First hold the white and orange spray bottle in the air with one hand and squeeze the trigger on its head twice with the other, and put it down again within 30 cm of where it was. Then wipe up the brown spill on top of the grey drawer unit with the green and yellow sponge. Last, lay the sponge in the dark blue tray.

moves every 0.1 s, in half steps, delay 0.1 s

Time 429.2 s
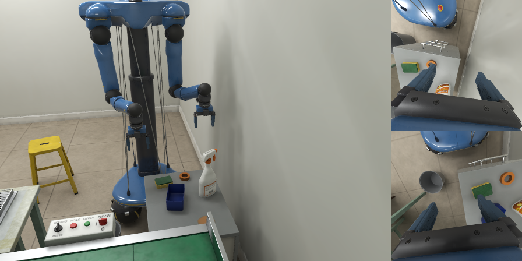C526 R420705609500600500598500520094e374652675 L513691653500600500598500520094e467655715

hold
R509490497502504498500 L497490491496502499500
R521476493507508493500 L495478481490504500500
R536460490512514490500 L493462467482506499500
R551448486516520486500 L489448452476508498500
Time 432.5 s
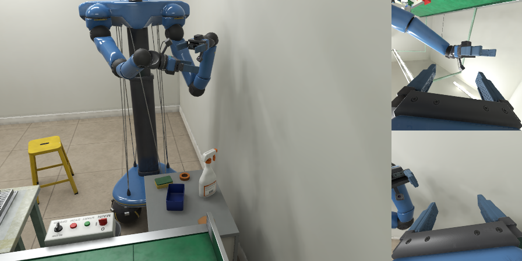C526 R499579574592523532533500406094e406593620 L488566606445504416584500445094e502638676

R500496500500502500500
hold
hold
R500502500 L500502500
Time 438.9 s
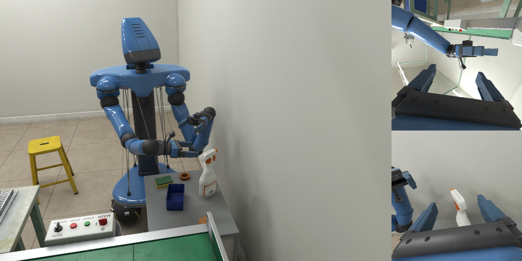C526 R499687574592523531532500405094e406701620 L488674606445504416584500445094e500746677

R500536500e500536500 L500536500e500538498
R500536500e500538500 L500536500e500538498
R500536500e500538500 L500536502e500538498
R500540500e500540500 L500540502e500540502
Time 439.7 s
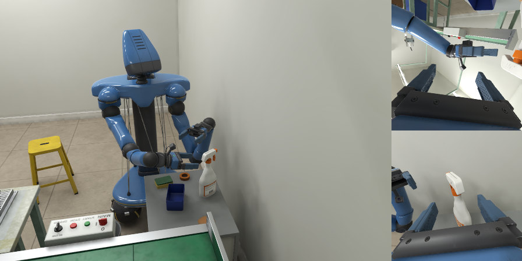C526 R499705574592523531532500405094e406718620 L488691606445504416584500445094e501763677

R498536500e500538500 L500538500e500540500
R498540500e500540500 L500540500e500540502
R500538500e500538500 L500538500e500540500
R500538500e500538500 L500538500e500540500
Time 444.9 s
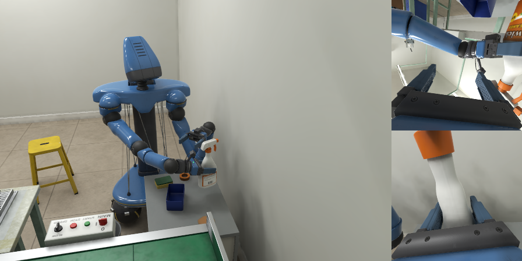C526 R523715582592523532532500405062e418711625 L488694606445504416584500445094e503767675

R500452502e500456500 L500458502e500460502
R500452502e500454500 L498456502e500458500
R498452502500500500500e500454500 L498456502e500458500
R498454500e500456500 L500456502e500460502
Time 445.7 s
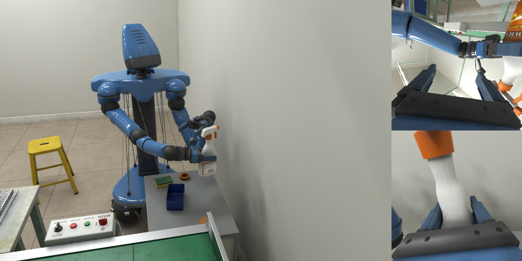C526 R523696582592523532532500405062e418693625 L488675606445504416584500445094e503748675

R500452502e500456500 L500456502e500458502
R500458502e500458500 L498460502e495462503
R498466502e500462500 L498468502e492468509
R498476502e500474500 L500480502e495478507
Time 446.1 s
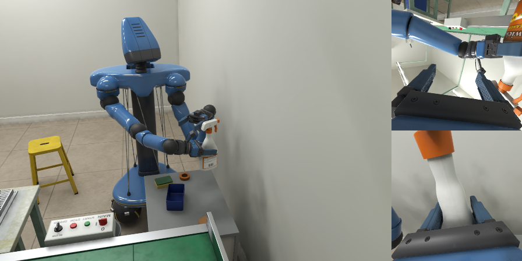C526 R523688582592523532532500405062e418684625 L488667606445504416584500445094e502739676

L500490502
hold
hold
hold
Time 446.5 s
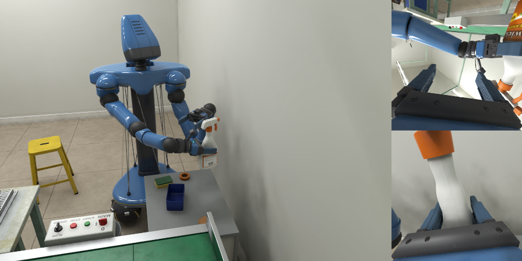C526 R523687582592523531532500405062e418683625 L488666606445504416584500445094e502738676

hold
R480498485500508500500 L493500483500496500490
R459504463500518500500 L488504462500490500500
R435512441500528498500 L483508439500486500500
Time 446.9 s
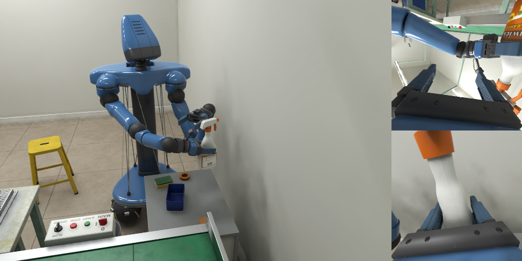C526 R519687578594523525526500403058e415690625 L487666602448504415585500448091e499739674

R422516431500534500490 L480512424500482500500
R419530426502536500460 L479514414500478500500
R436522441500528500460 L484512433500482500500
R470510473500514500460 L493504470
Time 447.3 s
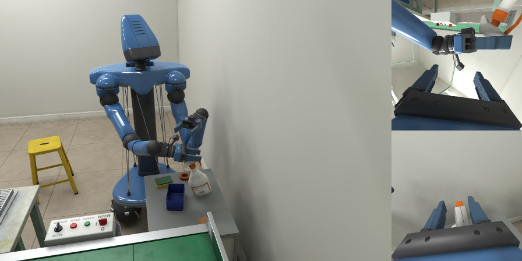C526 R503691563597522502502500400044e405706625 L483669585460504409592500460084e491739669

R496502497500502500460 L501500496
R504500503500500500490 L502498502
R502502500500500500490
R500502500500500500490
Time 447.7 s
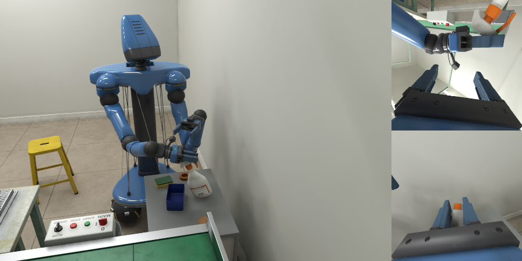C526 R502691563597522501501500400029e405706626 L483669584461504408592500461084e490739669

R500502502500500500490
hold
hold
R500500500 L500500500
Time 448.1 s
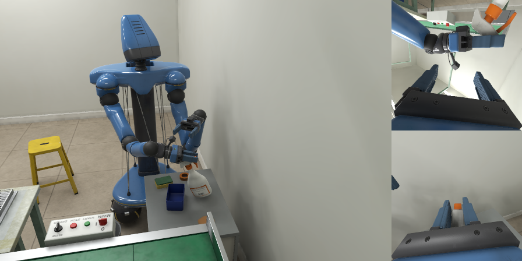C526 R502691563598522501501500400029e405707626 L482669584461504408592500461084e490739669

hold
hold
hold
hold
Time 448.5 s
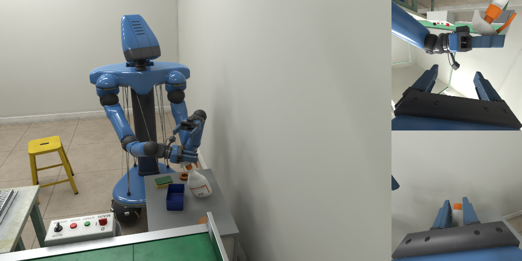C526 R502691563598522501501500400029e405707626 L483669584461504408592500461084e490739669

R515500506497500506500 L505494509
R530500515494500513500 L511490520
R540500518491500517500 L520488529
R540502518493500517500 L525486534
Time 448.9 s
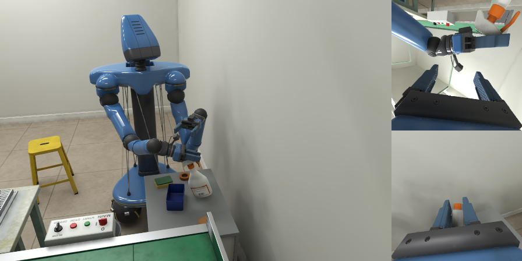C526 R508691565595530499501496400029e409703626 L485668588461504408592500461084e492739670

R540504518494500515500 L523484534
R540504518494500515500 L519484531
R542506519493500517500 L516488527
R540508518493500517500 L513492518
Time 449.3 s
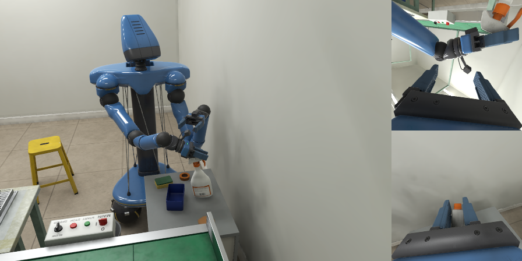C526 R517693569590543497502491400029e416696628 L489665595461504408592500461084e497738671

R538508518494500515500 L507496509
R538508516494500515500
R534510516494500515500
R528508513494500511500
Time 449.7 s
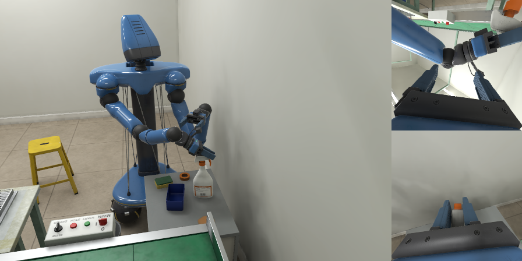C526 R525695573584553495503486401029e422688631 L490664596461504408592500461084e498738672

R515504508497500506500
hold
hold
L500498500
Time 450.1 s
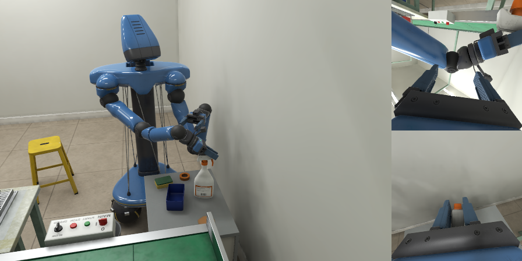C526 R527696574583555494503484401029e424687631 L490664596461504408592500461084e498738672

R502500500500500500540
R502500500500500500540
R500500500500500500540
R500500500500500500540
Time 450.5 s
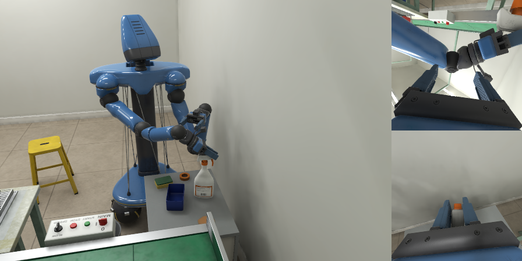C526 R527696574583556494503484401029e424686631 L490664596461504408592500461084e498737671

R500500500500500500540
R500498500500500500540
R500498500500500500537
hold
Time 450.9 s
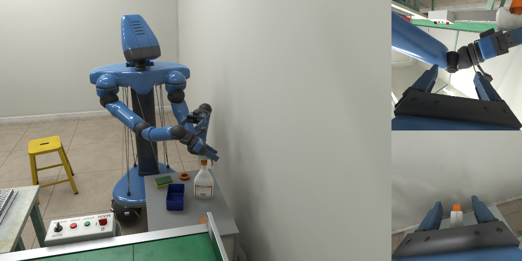C526 R527696574583556494503484401069e424686631 L490664596461504408592500461084e498737671

hold
hold
R498498502500500498500
R484498501503500492500
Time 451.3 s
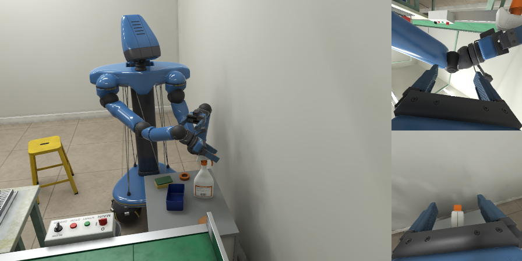C526 R527695574583555494503484401094e424687631 L490664596461504408592500461084e498737671

R465500501506502485500
R455506501510504475500
R455518505513506470500
R461538504514506466500
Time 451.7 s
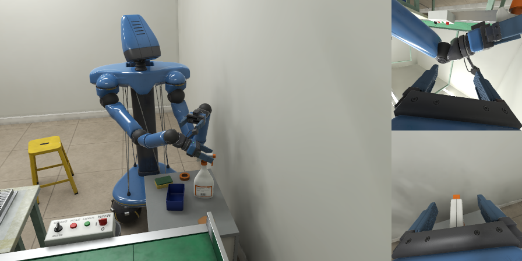C526 R518697574591541495498491400094e416704633 L490664596461504408592500461084e498737671

R471556503513506468500
R482580501510504475500
R492596501507502483500
R496602499
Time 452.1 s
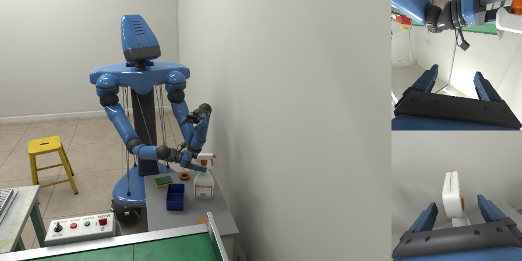C526 R514714575597524494494500400094e407720638 L490664596461504408592500461084e498737671

R500598500
R500578500
R500556500
R500528500
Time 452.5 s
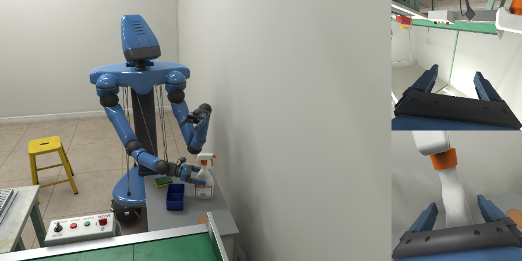C526 R514731575597523494494500400094e406722640 L490664596461504408592500461084e498737671

hold
hold
hold
hold
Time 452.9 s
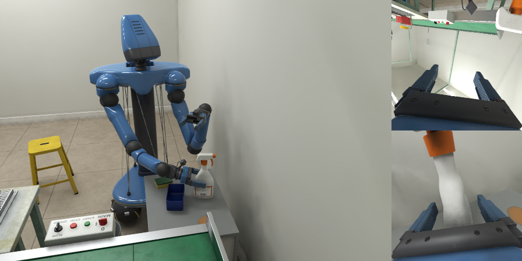C526 R514733575597523494494500400094e406723640 L490664596461504408592500461084e498737671

R508502499500502498500
R518506501
R520506501500502500500
R516504501
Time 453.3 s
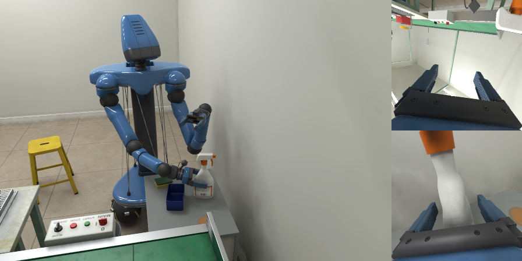C526 R517734575597522493493500400094e408721640 L490664596461504408592500461084e498737671

R508502499
hold
R500500500
R500500500500500500460
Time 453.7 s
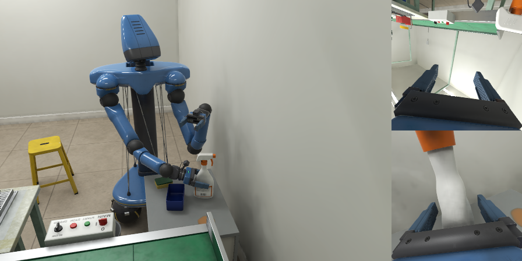C526 R518734575597522493492500400094e408720639 L490664596461504408592500461084e498737671

R500500500500500500460
R500498500500500500460
hold
R500500500500500500460
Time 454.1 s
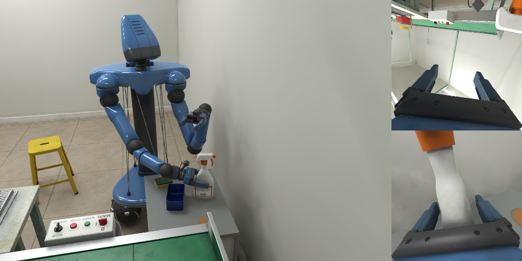C526 R518734575597522493492500400071e408720639 L490664596461504408592500461084e498737671

R500500502500500500460
R500500502500500500460
R500500502500500500490
R500500500500500500490
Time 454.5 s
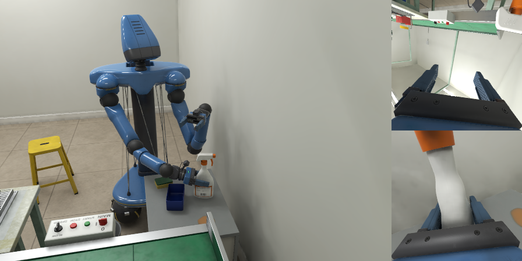C526 R518734575597522493492500400060e408720639 L490664596461504408592500461084e498737671

R500500500500500500490
hold
hold
hold
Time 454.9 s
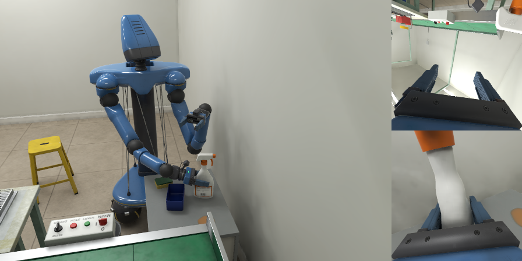C526 R518734575597522493492500400060e408720639 L490664596461504408592500461084e498737671

hold
R500476500 L504506490496494499500
R498450498500502500500 L506514475494490499500
R488424484498506500500 L507520457492488499500
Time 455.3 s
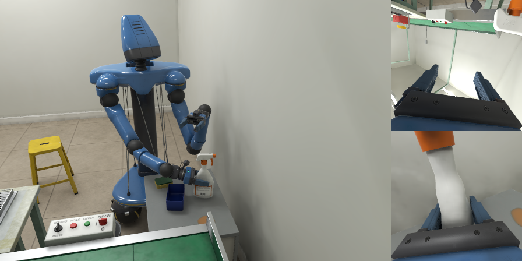C526 R518730574597523492492501400060e408720639 L491666593464502407593499464084e496739672

R473420469498508500500 L507526442492490499500
R452434446498514498500 L503532430498496500500
R437452425500520498500 L500534421502504500500
R430462416500524498500 L499534419504508501500
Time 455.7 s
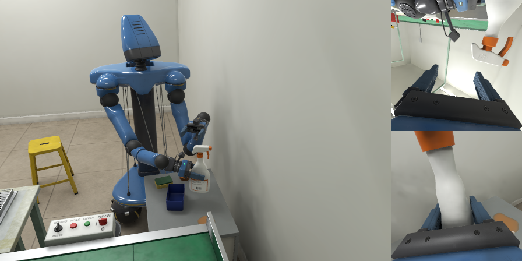C526 R508717563596523482481500402060e405720636 L492673578467500406594498467084e491740671

R430460416498524498500 L498534421504508501500
R430462420498522500500 L500530427504506501500
R433464424500522500500 L501526433504506501500
R447470441500518500500 L498520447502506500500
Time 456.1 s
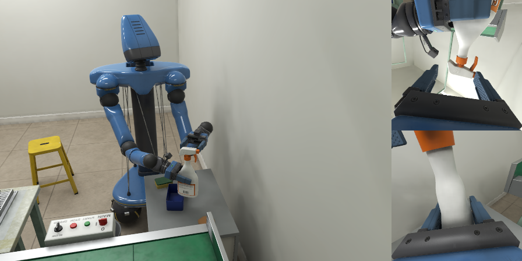C526 R493710545591523466465500406060e399718631 L492680561461503408592499461084e491736665

R464478460498512500500 L499512465502504500500
R483486481 L500504486
R494492497500502500500 L500498498
hold
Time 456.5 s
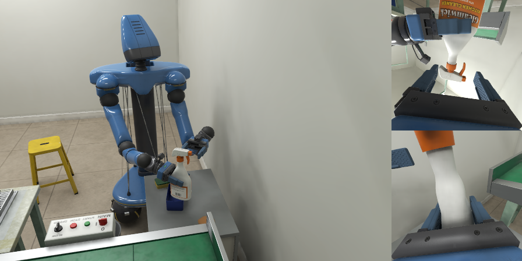C526 R488708539589523461459500409060e398717629 L492682556460504409591500460084e491734663

hold
hold
hold
R500492502 L497496504
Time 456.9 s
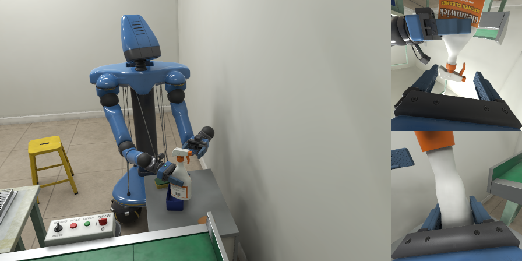C526 R488708539589523460459500409060e398717629 L492682556460504409592500460084e491734663

R497492504
hold
hold
hold
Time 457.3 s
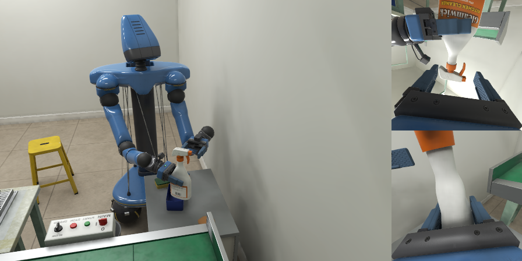C526 R488708539589523460459500409060e398717629 L492682556460504409592500460084e491734663

L491498482
R500494502 L480498462
L474500449500500502500
L474500445
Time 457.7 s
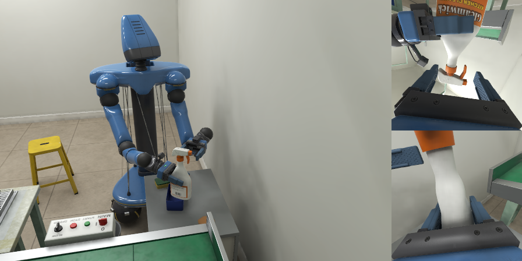C526 R488708539589523460459500409060e398717629 L488682549459503409591501459084e490732659

L476500448
L475498453
L478498460
L483498467
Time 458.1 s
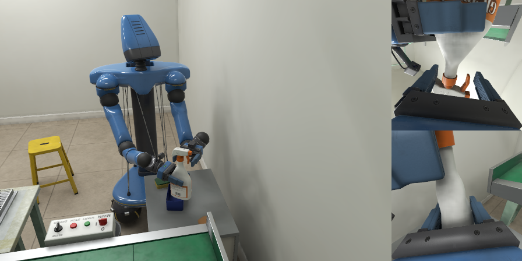C526 R488708539589523460459500409060e398717629 L483682538460503409591501460084e487727653

L491500480
hold
hold
L499498504500500500460
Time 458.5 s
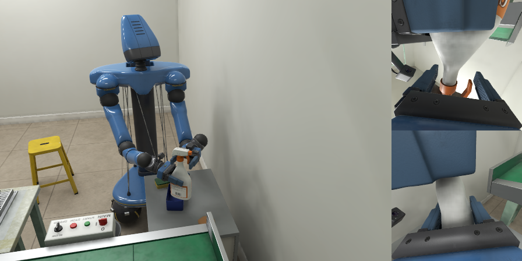C526 R488708539589523461459500409060e398717629 L482683535460503409592501460084e486726652

L499498504500500500460
L500498502500500500460
hold
L500496502500500500468
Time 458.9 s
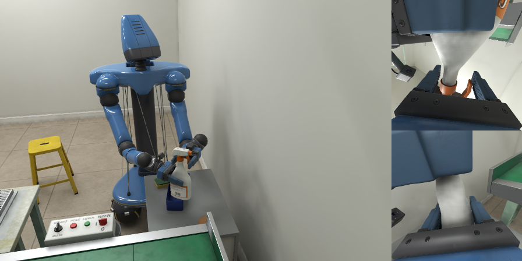C526 R488708539589523461459500409060e398717629 L482683535459503409591501459061e486726652

hold
L504496503498498498518
hold
hold
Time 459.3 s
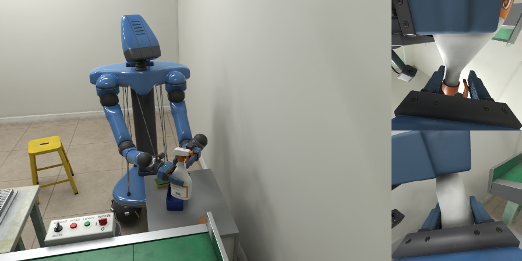C526 R489708539589523461460500408060e398717629 L482683535460503409591502460055e486726652

L502496500
hold
hold
hold
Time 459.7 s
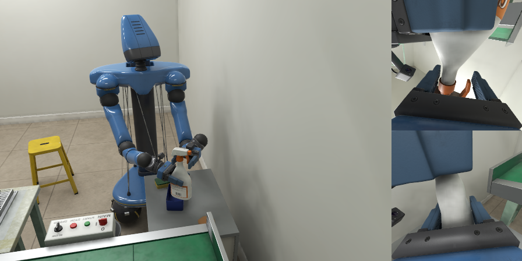C526 R488708539589523460459500409060e398717629 L482683535460503408592501460073e486726652

L500498502500500500467
hold
hold
hold
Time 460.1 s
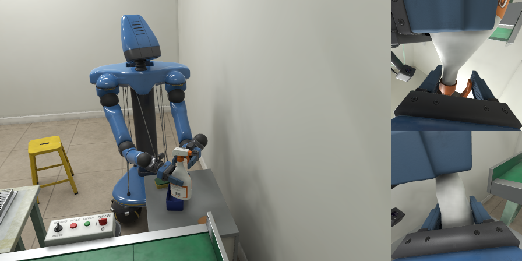C526 R489708539589523461460500409060e398717629 L482683535460503409591502460056e486726652

hold
L502496502
L502496502499500496528
hold
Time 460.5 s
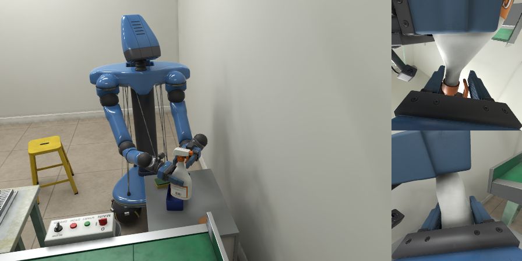C526 R489708539589523460459500409060e398717629 L482683535459503409591502459055e486726652

hold
hold
hold
hold
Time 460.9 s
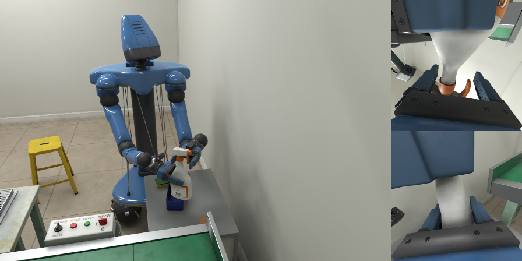C526 R488708539589523461459500409060e398717629 L482683535460503409591501460083e487726652

L500498502500500500500
hold
hold
L506496523
